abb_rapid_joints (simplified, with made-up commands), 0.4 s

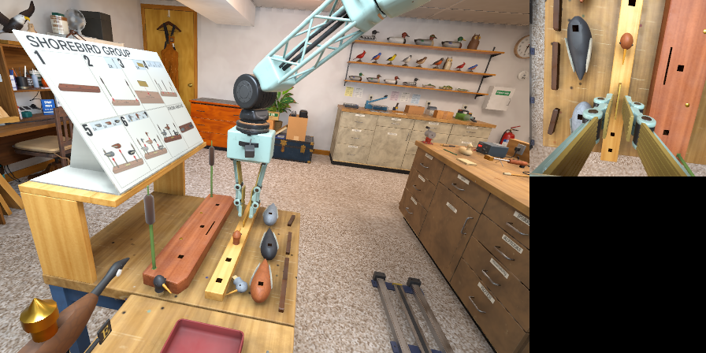R joints 28 64 63 0 53 -118, 918 -469 867, 0 0 -100, 100 1 0, 19. Torso joints 186. Camera 780 215 1254, 12 -92 -37, -98 -17 9
MoveAbsJ [27.9,64.3,63.2,0.2,52.7,-118.5], v10, fine, tool0;
g_MoveTo 18.9;
Set_torso [186.1];

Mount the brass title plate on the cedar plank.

MoveAbsJ [27.9,65.1,63.5,0.2,51.3,-118.5], v50, fine, tool0;
